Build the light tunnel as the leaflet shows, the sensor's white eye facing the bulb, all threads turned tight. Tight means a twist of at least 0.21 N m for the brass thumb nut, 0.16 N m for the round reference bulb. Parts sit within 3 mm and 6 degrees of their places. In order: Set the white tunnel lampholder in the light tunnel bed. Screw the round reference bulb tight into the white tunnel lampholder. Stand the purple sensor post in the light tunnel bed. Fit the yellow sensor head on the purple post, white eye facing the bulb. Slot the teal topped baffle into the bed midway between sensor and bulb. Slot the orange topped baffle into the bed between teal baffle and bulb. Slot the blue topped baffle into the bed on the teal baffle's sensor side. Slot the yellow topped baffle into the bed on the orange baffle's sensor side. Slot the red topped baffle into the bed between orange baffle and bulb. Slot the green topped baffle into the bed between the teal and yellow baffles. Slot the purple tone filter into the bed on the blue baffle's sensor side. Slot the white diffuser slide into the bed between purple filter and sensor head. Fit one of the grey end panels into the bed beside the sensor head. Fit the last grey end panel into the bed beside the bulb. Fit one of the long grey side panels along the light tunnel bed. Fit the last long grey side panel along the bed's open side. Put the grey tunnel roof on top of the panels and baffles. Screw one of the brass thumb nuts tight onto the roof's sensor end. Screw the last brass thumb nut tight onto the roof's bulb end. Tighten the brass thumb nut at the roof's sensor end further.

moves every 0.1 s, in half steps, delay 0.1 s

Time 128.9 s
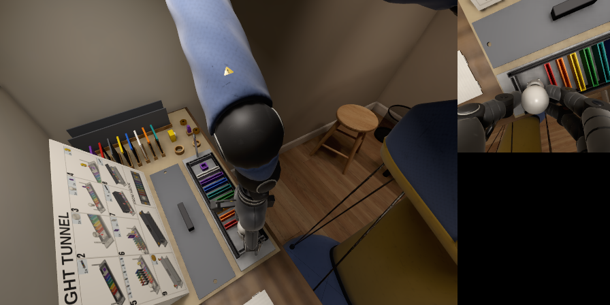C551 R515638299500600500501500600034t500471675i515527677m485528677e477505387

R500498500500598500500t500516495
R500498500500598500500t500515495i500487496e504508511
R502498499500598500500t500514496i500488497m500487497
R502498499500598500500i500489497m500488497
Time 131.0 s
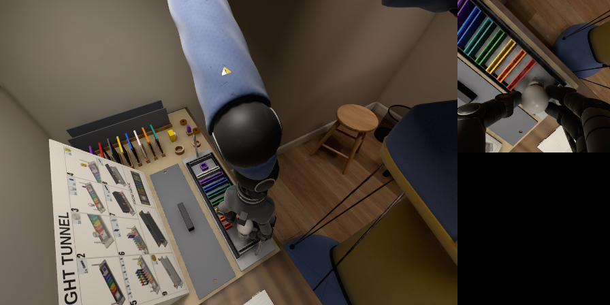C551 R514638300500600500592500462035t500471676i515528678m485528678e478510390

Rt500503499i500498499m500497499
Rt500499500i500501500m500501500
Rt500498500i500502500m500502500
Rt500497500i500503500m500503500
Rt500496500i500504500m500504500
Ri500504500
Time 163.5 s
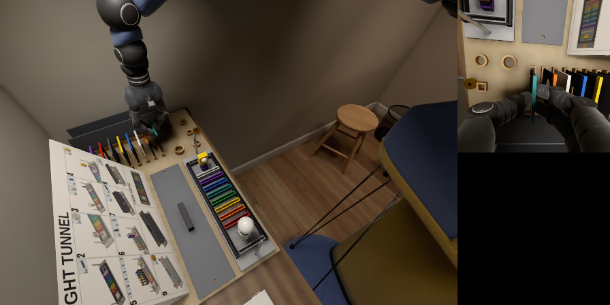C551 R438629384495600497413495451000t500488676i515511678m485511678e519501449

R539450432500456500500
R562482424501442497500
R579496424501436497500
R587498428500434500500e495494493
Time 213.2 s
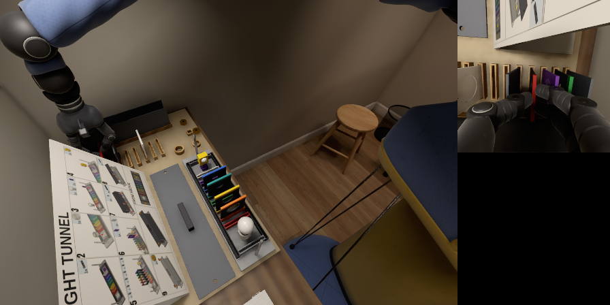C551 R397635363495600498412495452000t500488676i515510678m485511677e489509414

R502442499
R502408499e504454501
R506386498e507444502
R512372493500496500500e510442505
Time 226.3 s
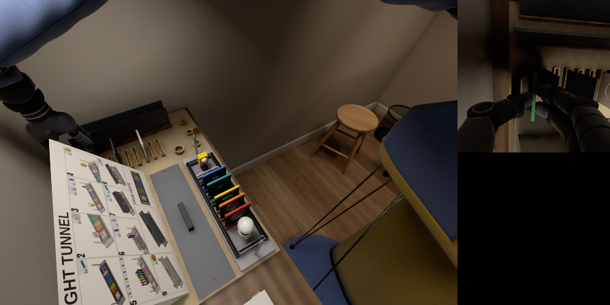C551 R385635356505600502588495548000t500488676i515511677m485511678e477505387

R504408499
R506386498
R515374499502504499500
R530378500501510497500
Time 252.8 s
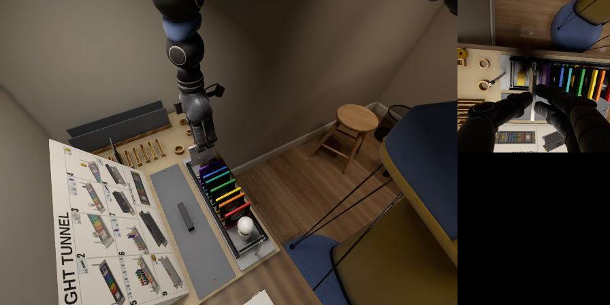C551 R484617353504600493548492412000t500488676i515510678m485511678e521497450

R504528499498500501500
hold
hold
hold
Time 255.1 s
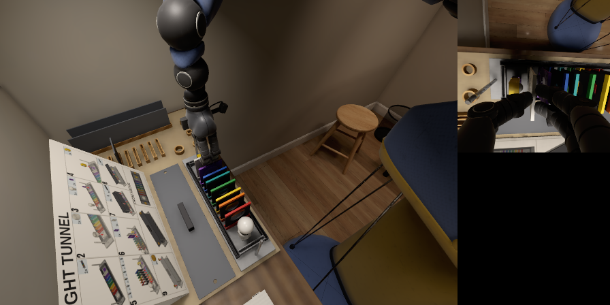C551 R487628352505599491546490412000t500488676i515510678m485511678e520503451

R501506497
R501506497
R503508497
R504508499
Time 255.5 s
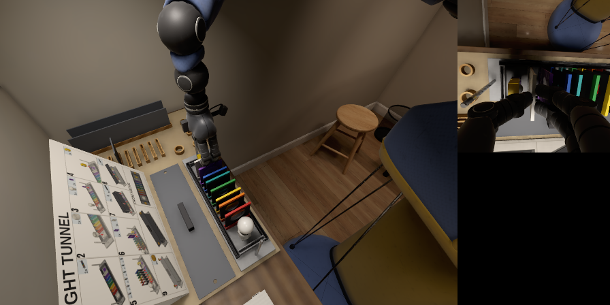C551 R486630352505599491546490412000t500488676i515510678m485511678e519504450

R502506499
R502504499
hold
hold
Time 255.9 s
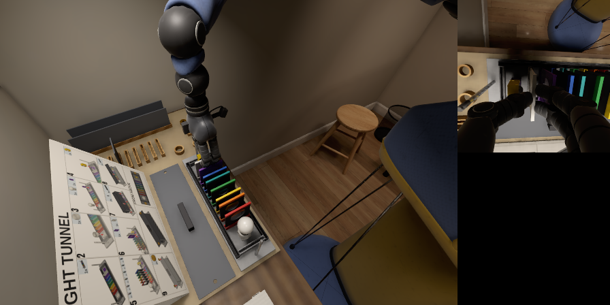C551 R487632352505599491546490412000t500488676i515510678m485511678e519505450

R501498497
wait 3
Rt500512495i500491496m500491496
Rt500502499i500498499m500498499
Rt500499500i500501500m500501500
Rt500497500i500502500m500502500
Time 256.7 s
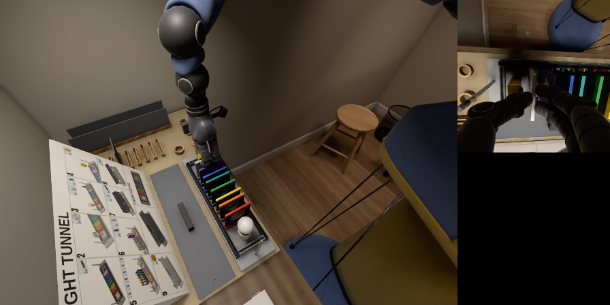C551 R486632352505599491546490412001t500487676i515511678m485511678e519505450

Ri500502500m500503500
R504498499i500502500m500502500
Rt500499500
hold
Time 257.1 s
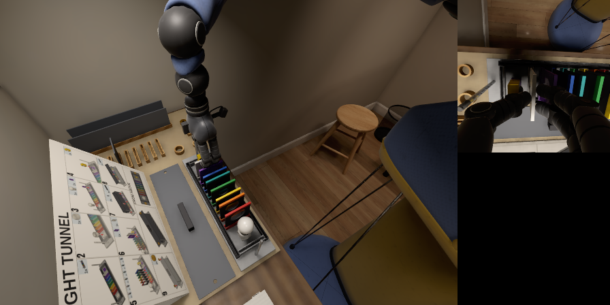C551 R486632352505599491546490412006t500485677i515513678m485514678e519505450

Ri500502500
hold
Rm500502500
hold
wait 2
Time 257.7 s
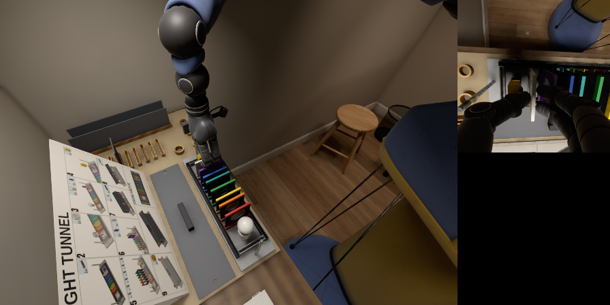C551 R487632352505599491546489412007t500484677i515514678m485514677e519505450

R503494497t500498500i500505501m500504501
R503488497t500496500i500508501m500506501
R501480497i500508501m500507501
R497472499i500507500m500503500
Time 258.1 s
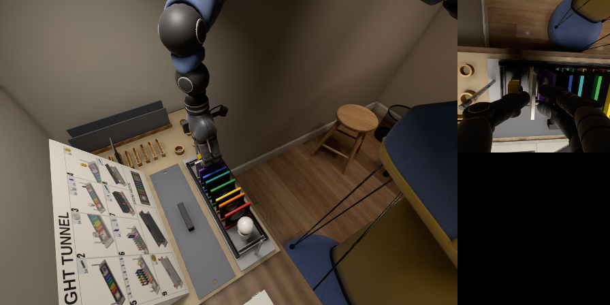C551 R487631352505599491546489412014t500482677i515518678m485518678e520505451

R480466503500508500500i500502500
R455466510500520500500t500503500i500495500m500495500
R420478519502532499500i500495500m500495500e494490494
R392490524502542499500i500494500e484494487
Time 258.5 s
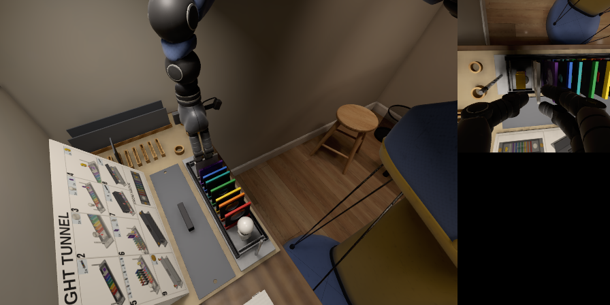C551 R479625353504599490537489408015t500481677i515520679m485518678e521503451

R379496525503548501500t500503499i500497499m500498499e478498480
R380496527503550501500t500507498i500495498m500496498e475502477
R378494527503550501500t500501500i500499500m500499500e472504476
R378496527501550504500t500498501e468508469
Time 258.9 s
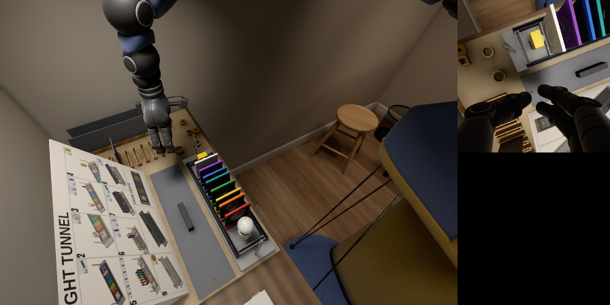C551 R453624360502600491503491400005t500487675i515515677m485514677e516502447

R378498527503550503500e464504464
R379496525503548501500e456508454
R377498519503548501500e451512448
R376498511503550503500e445514437
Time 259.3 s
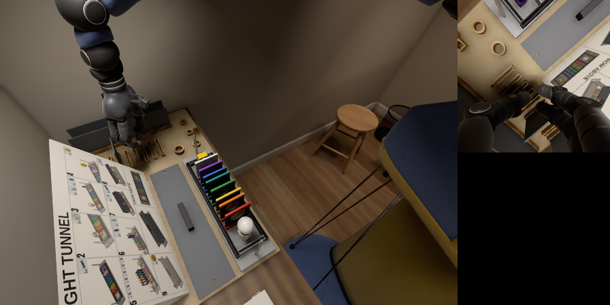C551 R427624366499600492468492406009t500484677i515515678m485515678e507502438

R375498496503552503500e438516423
R376496481503552501500e433516409
R379498465503550501500
R383498453503550503500
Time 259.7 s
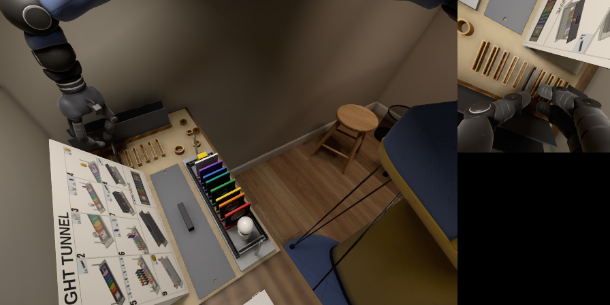C551 R399624366497600494435494424009t500483677i515515678m485515678e495505422

R390504451503546503500
R403506456503542501500
R435520468503528501500
R468528482503514503500e473530437
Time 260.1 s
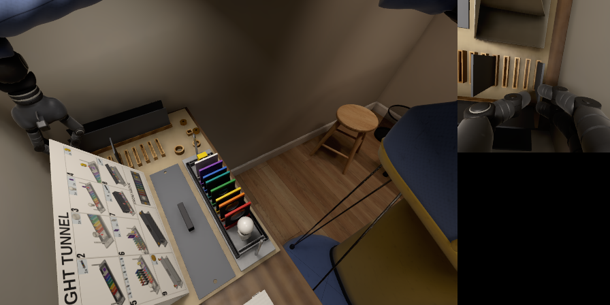C551 R377626357497600496414495449009t500483677i515515678m485515678e481510397

R492520495501506504500e490516472
Re493510486
hold
hold
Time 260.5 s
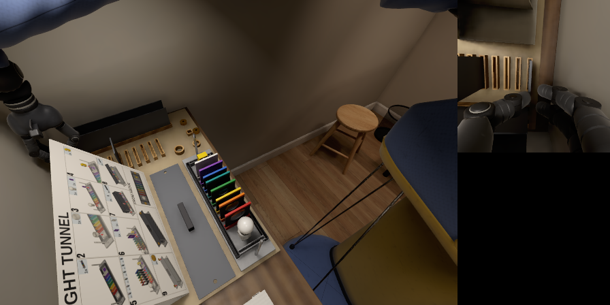C551 R374629356495600497412494452009t500483677i515515678m485515678e478513391

hold
R506500500
R514506503
R514510503
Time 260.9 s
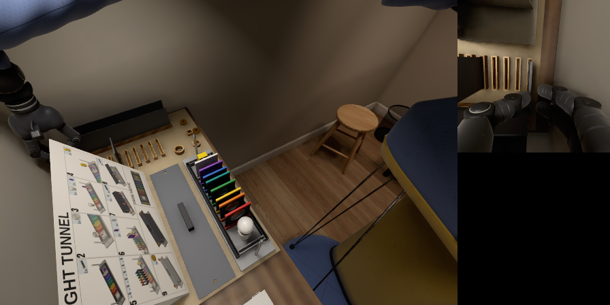C551 R374630356495600497413494452009t500483677i515515678m485515678e478513391

R506512500
R503512497
R503510497
hold
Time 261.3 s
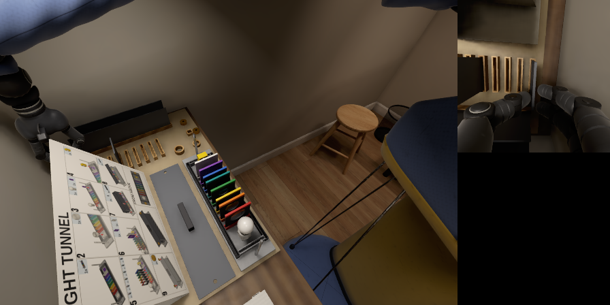C551 R375633356495600497412494452009t500483677i515515678m485515678e479515392

hold
Rt500505500i500495500m500496500
Rm500495500
Rt500505500i500494500m500495500
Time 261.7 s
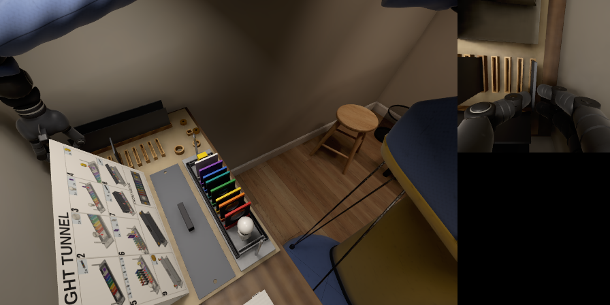C551 R375634357495600497412494452005t500485677i515514678m485513678e479516392

Ri500494500m500495500
Rt500504498i500497499m500497499
Rt500512494i500492496m500492496
Rt500519490i500488493m500488493
Rt500519490i500486493m500486493
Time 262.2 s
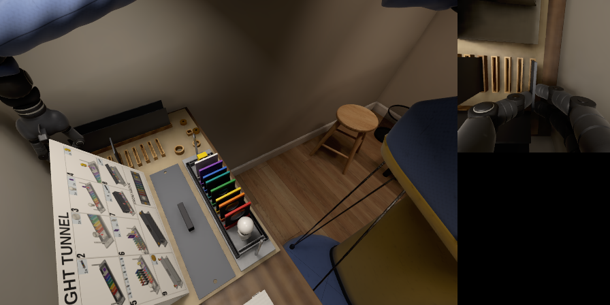C551 R375634357495600497412494452000t500488677i515510679m485510678e479516392

Rt500519491
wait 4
R504494499
hold
hold
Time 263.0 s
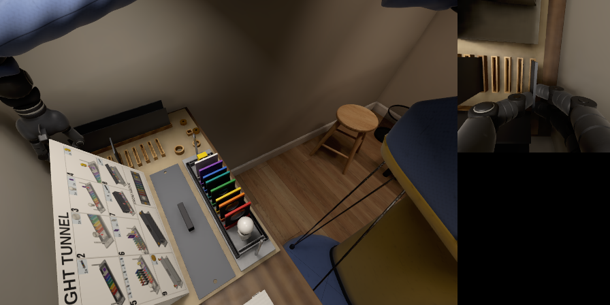C551 R375634357495600497413494452000t500489676i515510678m485510677e479516392

hold
R504474499
R506446498
R508412499
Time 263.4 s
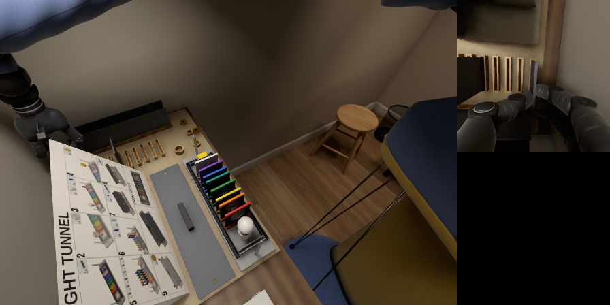C551 R375631357495600497412494452000t500489676i515510678m485510677e479515393

R513388500502496499500e505442507
R522376501502490499500e509434514
R534376500502486499500e515436522
R555384504500478500500e524440542
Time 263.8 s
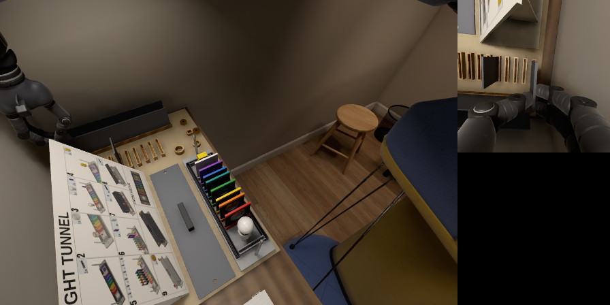C551 R379608357494600497415494448000t500489676i515510678m485510677e482502398

R574400505499468498500e536446557
R593422509499458498500e545456571
R610444509499450498500e551464577
R618470508499446498500e557458575
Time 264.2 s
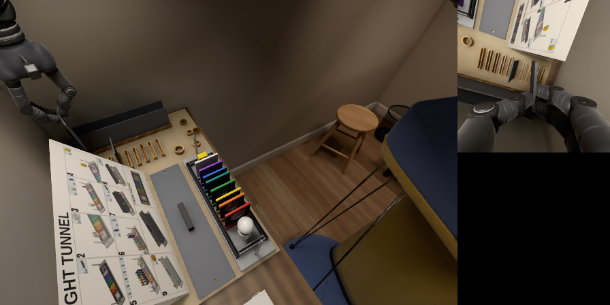C551 R395589358494600496431493428000t500489676i515510678m485510677e491489413

R622486509499444498500e558466572
R624496508499444498500e555486569
R627498509499442496500e554500567
R627498509499442496500e556504565
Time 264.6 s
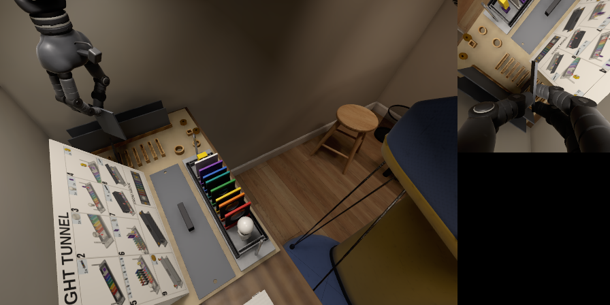C551 R420587360496600494465493407000t500489676i515510678m485510677e504482430

R627500511499442496500e557508562
R627500511499442496500e558508560
R627500511499442496500e556510554
R623508511499444498500e555516552
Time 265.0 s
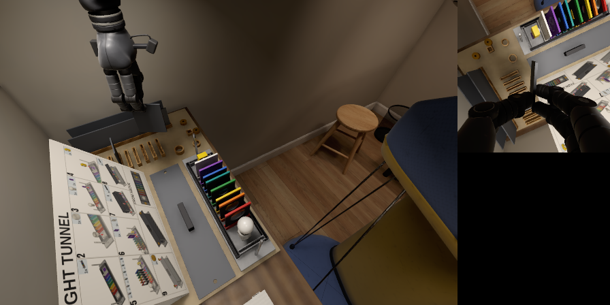C551 R447587362499600492507492401000t500489676i515510678m485510677e517482445

R617526511499446496500e551520547
R593550509501456496500e534508530
R564574506501470496500e517512517
R539584501499482498500e503526508
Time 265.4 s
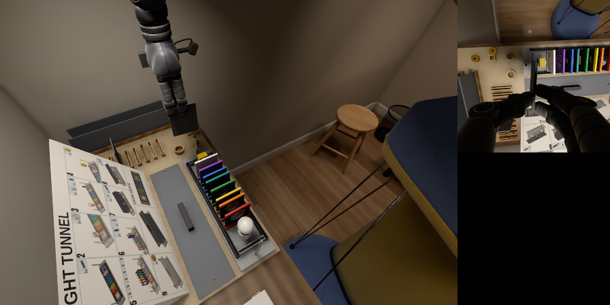C551 R469595364503600492540492409000t500489676i515510678m485510677e528484454

R523586500499490498500e496536506
R517586500499494498500e489540500
R511584500500496500500e490542502
R508570499e492546503
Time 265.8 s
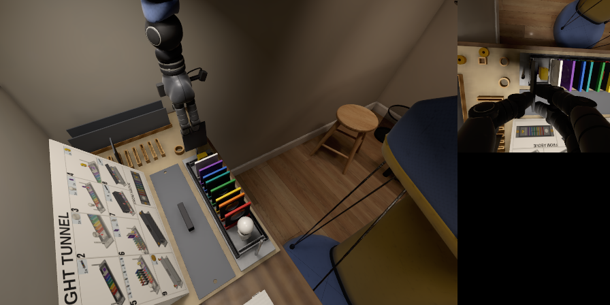C551 R473614365505600493547491412000t500489676i515510678m485510677e526490454

R505552496
R503528497
R501508497
hold
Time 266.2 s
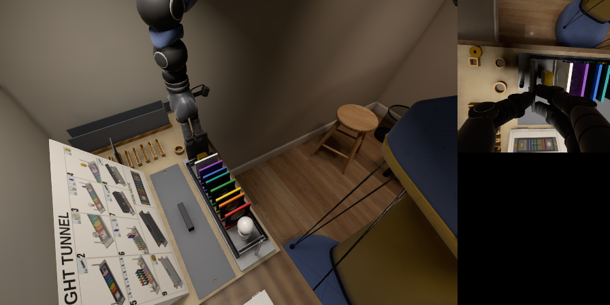C551 R474624365505600493547491412000t500489676i515510678m485510677e524497453

hold
hold
R503500497
R506504494502498499500
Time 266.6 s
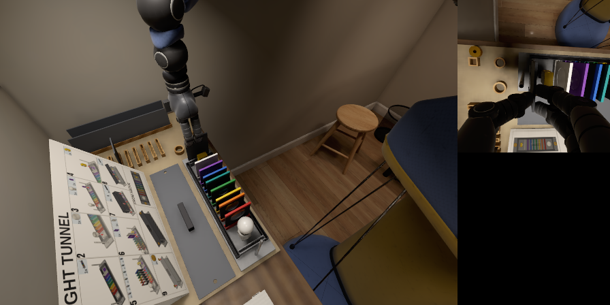C551 R474624365504600493547491412000t500489676i515510678m485510677e524497454

R506506494
R505506496
R504506499
R502508499
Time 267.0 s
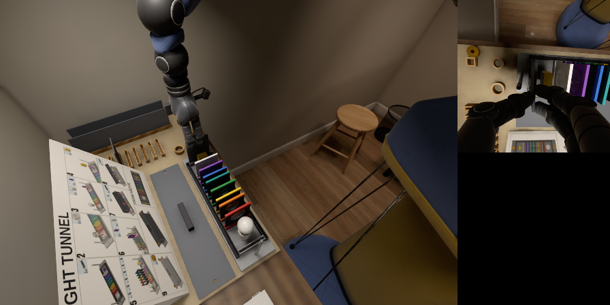C551 R474626364505600493548492413000t500489676i515510678m485510677e523498453

R501508497
R503508497
R503508497
R504508499
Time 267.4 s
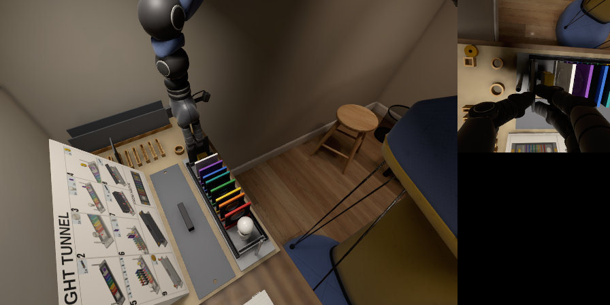C551 R474628364505600493548492413000t500489676i515510678m485510677e522499452

R502508499
R501508497
R503504497
hold
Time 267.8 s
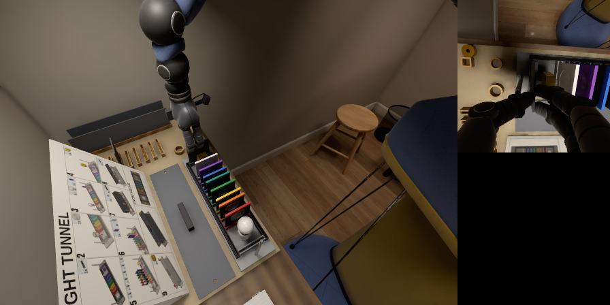C551 R474631364505600493548492413000t500489676i515510678m485510677e522500452

hold
Rt500514494i500488495m500489496
Rt500505498i500495498m500496498
Rt500499500i500501500m500501500
Rt500498500i500502500m500502500
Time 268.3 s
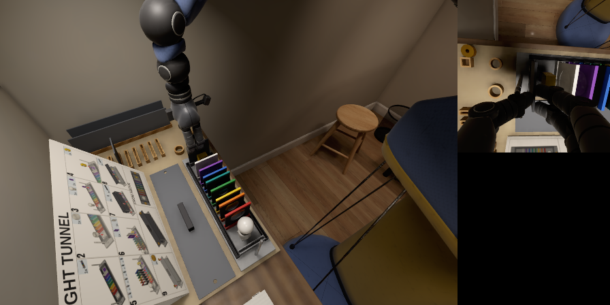C551 R474631364505600493548492413000t500489676i515510678m485510678e522500452

Rt500497500i500503500m500503500
hold
hold
Rt500499500i500502500
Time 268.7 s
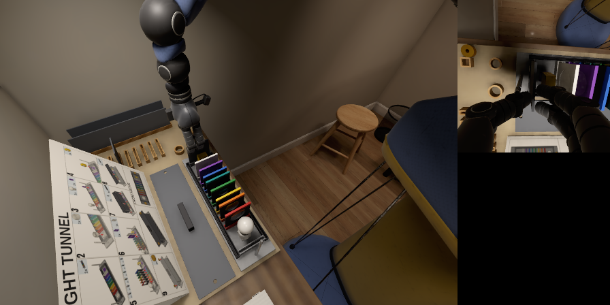C551 R474631364505600493548492413006t500485676i515514678m485514678e522500452

Rt500499500m500501500
Rt500499500
Rt500499500
Rm500501500
hold
Rt500496500i500503500m500504500
R502494499i500504500
R502488499
R501480497
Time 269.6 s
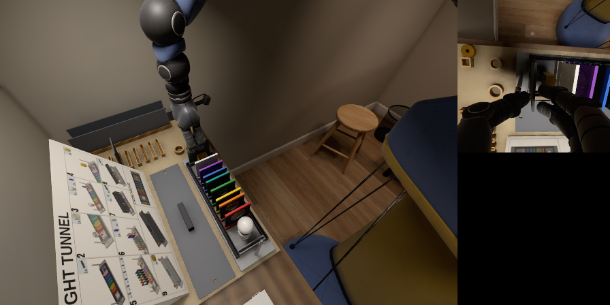C551 R474631364505600493548492413013t500481676i515517678m485517678e522500452

R501472497500498500500
R489466498502490499500
R468464501502480499500t500503500i500497500m500497500e486478486
R437474504500460500500t500504499i500497499m500498499e473476474
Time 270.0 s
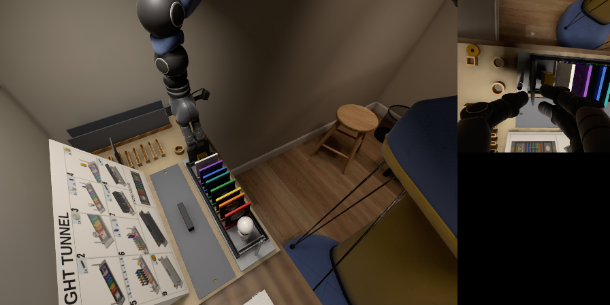C551 R473626365505600494550492414016t500480677i515519678m485518678e522498452

R411488507501444502500t500502500i500498500m500498500e456480456
R398496507503434501500t500504499i500497499m500497499e447484449
R396496508503432501500t500510496i500492497m500492497e445484443
R398496507501434502500t500501500i500499500m500500501e446484439
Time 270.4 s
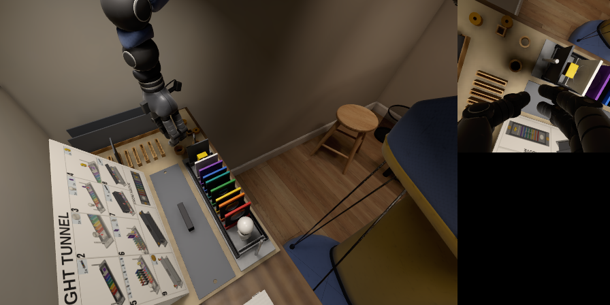C551 R456623366507600496579492439010t500483676i515516678m485516677e514493444

R398496507501434502500t500504498i500497499m500497499e448486438
R398496507501432504500t500495503i500503502m500503502e449486436
R398496507501432504500t500496502
R399498509501434502500e452514439
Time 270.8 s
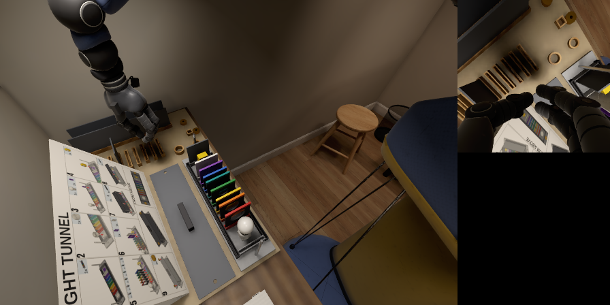C551 R433623369508600499598492484002t500488675i515513677m485513677e502489430

R399502509499434503500e451526437
R409508508499440503500
R421508505501448504500e462518442
R448520502501464504500e470538460
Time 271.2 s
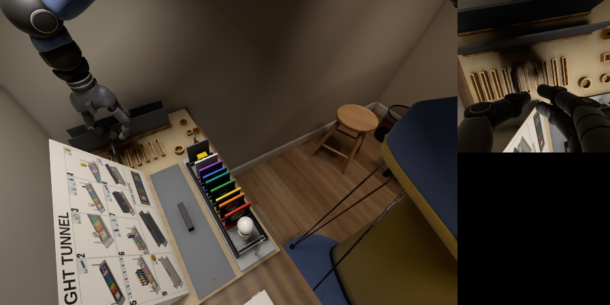C551 R411624371507600501595492531008t500484677i515514678m485514678e492491416

R475530501501480504500e482544479
R494524502501492502500
hold
R504498499501500502500
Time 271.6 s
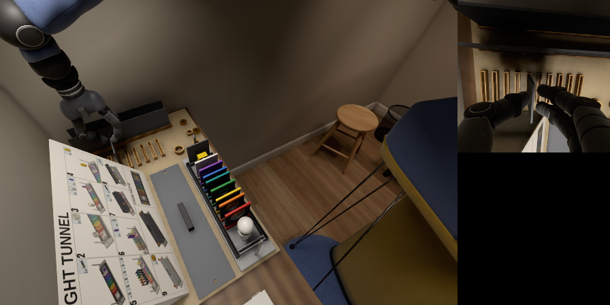C551 R403629372506600503588493548008t500484677i515514678m485514678e488496411

hold
R503498497
R503508497
R505518496499500503500
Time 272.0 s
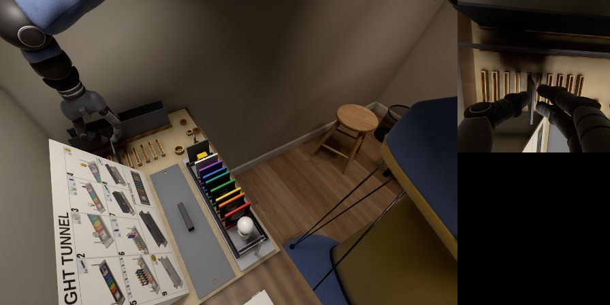C551 R403629372505600503588494548008t500484677i515514678m485514678e488496411

R506520498
R504514499
R501504497
hold
